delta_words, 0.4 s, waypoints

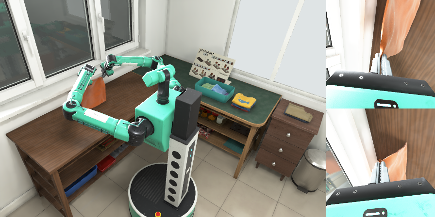R -439 944 1687, -44 83 34, 66 56 -51, 2. L -565 944 1522, -44 83 34, 66 55 -50, 5. Base. Camera 1963, 3 60 80, 100 -5 0

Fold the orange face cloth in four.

R right 30 down 32 near 23 tipnear 3 tipright 3 close 2 L right 30 down 32 near 24 tipnear 2 tipright 3 open 2 B500500500
